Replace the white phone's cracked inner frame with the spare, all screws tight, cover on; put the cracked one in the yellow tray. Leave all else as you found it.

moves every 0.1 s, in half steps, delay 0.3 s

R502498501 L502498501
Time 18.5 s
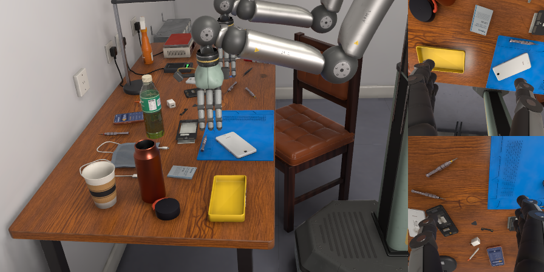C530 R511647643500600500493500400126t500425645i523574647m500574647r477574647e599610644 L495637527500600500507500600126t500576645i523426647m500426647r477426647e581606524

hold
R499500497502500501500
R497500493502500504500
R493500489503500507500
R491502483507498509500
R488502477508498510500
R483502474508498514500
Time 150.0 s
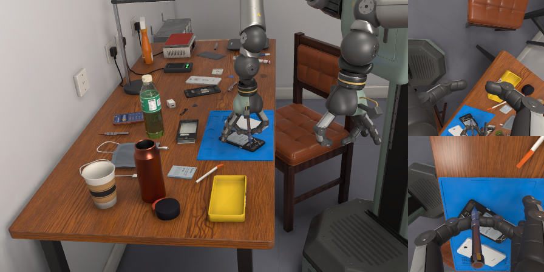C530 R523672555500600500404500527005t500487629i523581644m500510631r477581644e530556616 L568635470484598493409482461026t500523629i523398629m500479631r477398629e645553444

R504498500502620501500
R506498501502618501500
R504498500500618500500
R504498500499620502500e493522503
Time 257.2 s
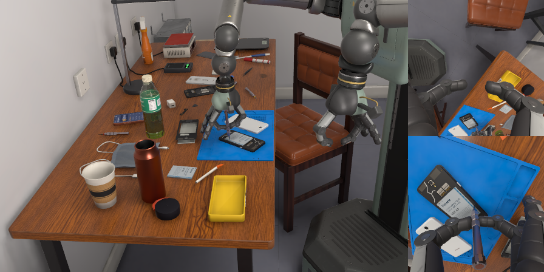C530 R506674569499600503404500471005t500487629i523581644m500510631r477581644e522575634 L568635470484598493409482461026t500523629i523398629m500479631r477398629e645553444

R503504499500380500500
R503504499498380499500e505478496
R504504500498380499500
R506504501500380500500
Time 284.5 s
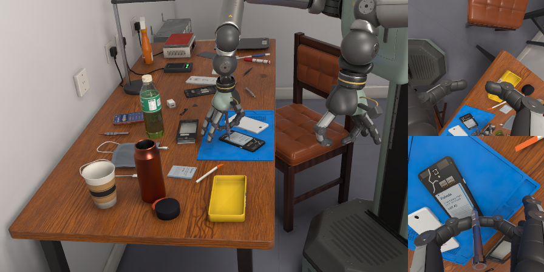C530 R506673569497600503423500436005t500487629i523581644m500510631r477581644e523573633 L568635470484598493409482461026t500523629i523398629m500479631r477398629e645553444

R506502501500380500500
R506502501500380500500e506478494
R505502503500378500500
R505502503500380500500
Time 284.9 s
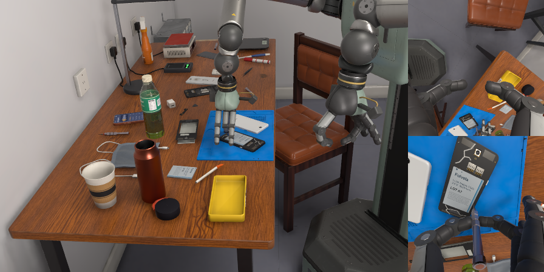C530 R507673568496600500501500400005t500487629i523581644m500510631r477581644e524568633 L568635470484598493409482461026t500523629i523398629m500479631r477398629e645553444

R504502505500380500500e507478492
R506502506498380499500
R506502506498384499500
R503502507500386500500
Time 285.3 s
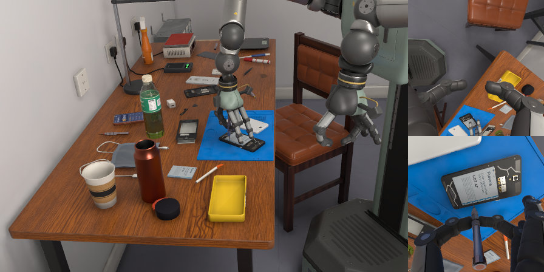C530 R508673568497600497579501438005t500487629i523581644m500510631r477581644e526563632 L568635470484598493409482461026t500523629i523398629m500479631r477398629e645553444

R503502507500386500500e502496489
R500502507501384498500e497510498
R500502507501386498500
R500502507500386500500e497506493
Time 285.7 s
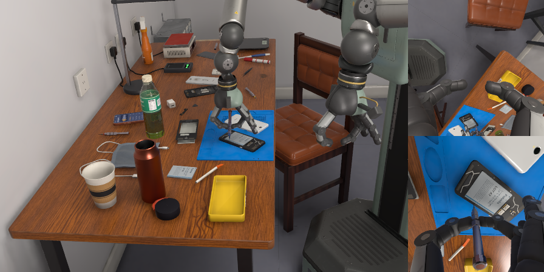C530 R508673569500600497598501520005t500487629i523581644m500510631r477581644e527559631 L568635470484598493409482461026t500523629i523398629m500479631r477398629e645553444

R499502506500384500500e495514497
R499504506500384500500e494518499
R499504506500386500500e496512491
R498502503500386500500e495512492
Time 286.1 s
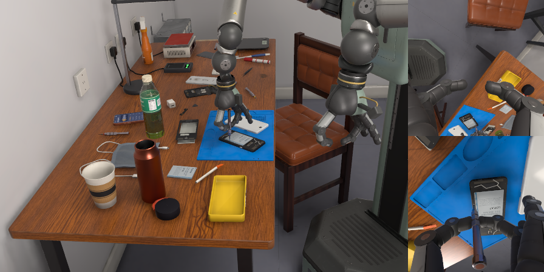C530 R508673570503600499540500592005t500487629i523581644m500510631r477581644e526561631 L568635470484598493409482461026t500523629i523398629m500479631r477398629e645553444

R498502503501386498500e494518494
R496504502501384498500e493520496
R497504501500380500500e496512491
R497502501500378500500
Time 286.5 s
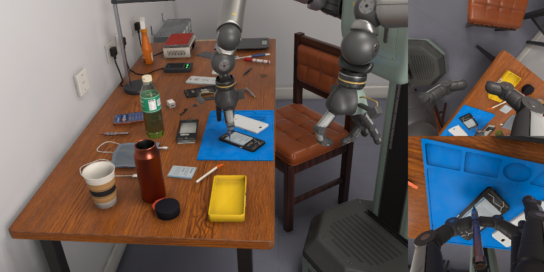C530 R507673570503600501468500595005t500487629i523581644m500510631r477581644e525563630 L568635470484598493409482461026t500523629i523398629m500479631r477398629e645553444

R499502502500406500500
R501504503500456500500
R501502503500488500500
hold
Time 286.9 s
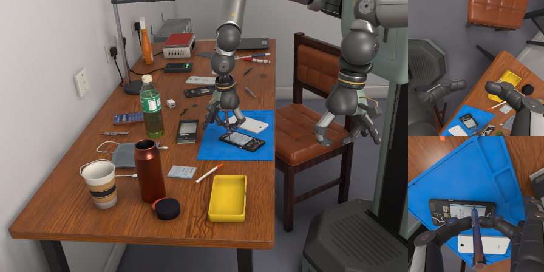C530 R506673570501600503405500531005t500487629i523581644m500510631r477581644e526562628 L568635470484598493409482461026t500523629i523398629m500479631r477398629e645553444

hold
R501494503
R501486503500508500500
R502488504500550500500
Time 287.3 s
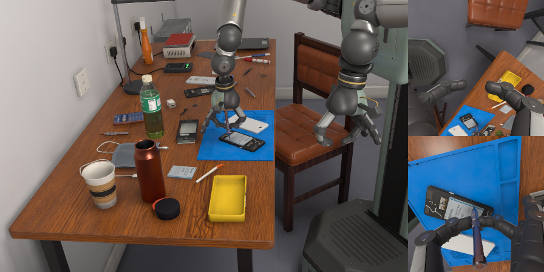C530 R506673570501600503403500526005t500487629i523581644m500510631r477581644e526562628 L568635470484598493409482461026t500523629i523398629m500479631r477398629e645553444

R504494505500594500500
R505498503500616500500
R505498503500618500500e493524517
R505498503500620500500
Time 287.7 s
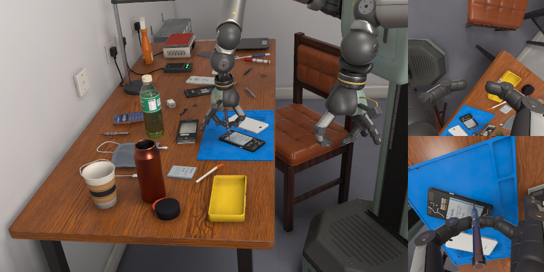C530 R506672570502600503413500549005t500487629i523581644m500510631r477581644e525563631 L568635470484598493409483461026t500523629i523398629m500479631r477398629e645553444

R506498501502618501500
R507500500502620501500
R505500499499618502500
R505500499500618500500e496522514
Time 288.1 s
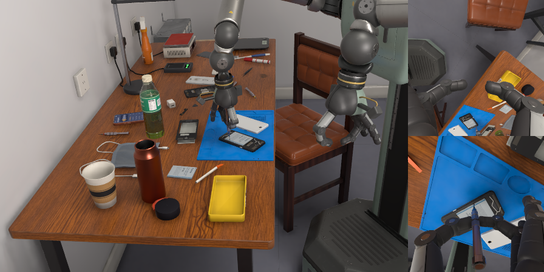C530 R507671570503600500494500600005t500487629i523581644m500510631r477581644e524569635 L568635470484598493409482461026t500523629i523398629m500479631r477398629e645553444

R504498498500618500500
R502498497500618500500
R502498497500620500500e497518505
R501498498500620500500e500498496
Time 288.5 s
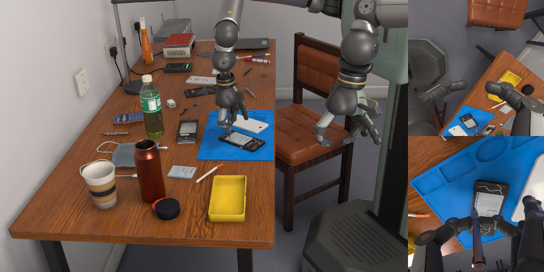C530 R508672569502600497574500568005t500487629i523581644m500510631r477581644e523574638 L568635470484598493409483461026t500523629i523398629m500479631r477398629e645553444

R501498498500618500500
R499498497500618500500e500494488
R499500497500618500500e500490484
R498498499500618500500e501488487
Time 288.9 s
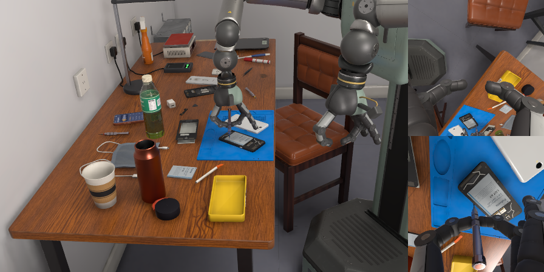C530 R508671569499600496599500484005t500487629i523581644m500510631r477581644e523576639 L568635470484598493409483461026t500523629i523398629m500479631r477398629e645553444

R497500501500618500500e499500486
R497498501500620500500e500494484
R499500502500620500500e500494484
R496498502500620500500e501490482
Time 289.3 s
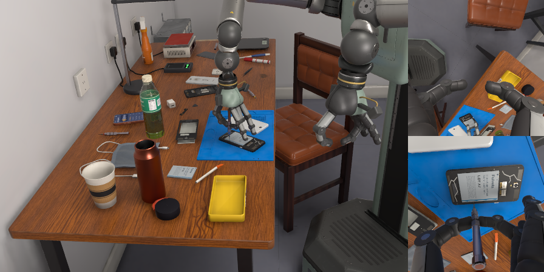C530 R507672568497600498560500420005t500487629i523581644m500510631r477581644e523574637 L568635470484598493409483461026t500523629i523398629m500479631r477398629e645553444

R497498505500620500500e500496484
R497496505500618500500e501494487
R500498504500618500500e500500488
R500498504500620500500
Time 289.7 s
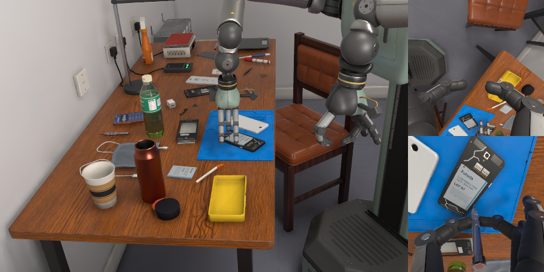C530 R506672568497600501464500407005t500487629i523581644m500510631r477581644e523572634 L568635470484598493409482461026t500523629i523398629m500479631r477398629e645553444

R501500505500612500500e496520500
R500498504500568500500
R501498503500524500500
hold
